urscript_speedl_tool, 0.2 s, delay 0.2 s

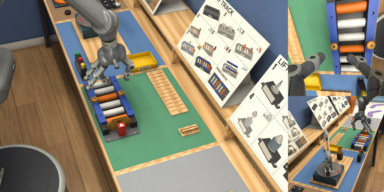R -96 1096 1280, 12 99 2, -97 12 -22, 50, tips 0 -38 176, 30 123 158, 0 36 178, -30 125 157. Base. Camera 1238, 1 68 73, 100 -1 0

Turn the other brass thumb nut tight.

speedl(in_tool([-0.010, 0.030, -0.106, 0.48, 0.21, -0.84]), a=5)
rq_move(171)
set_thumb([0.000, 0.000, 0.000])
set_index([0.000, 0.000, 0.000])
set_middle([0.000, 0.000, 0.000])
set_ring([0.000, 0.000, 0.000])
set_base([0.000, 0.000, 0.00])
